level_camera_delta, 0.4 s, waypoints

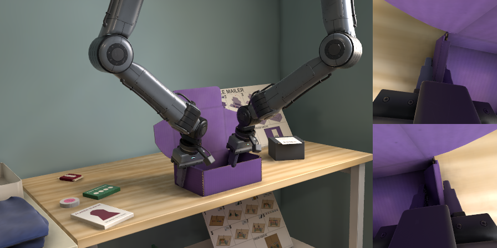R 159 419 1464, -21 93 31, 83 1 55, 32. L -28 427 1339, -20 93 30, 83 0 56, 14. Base. Camera 450, -1 17 98, 100 4 0

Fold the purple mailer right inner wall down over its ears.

R497501499500500500506 L499503501502500501496
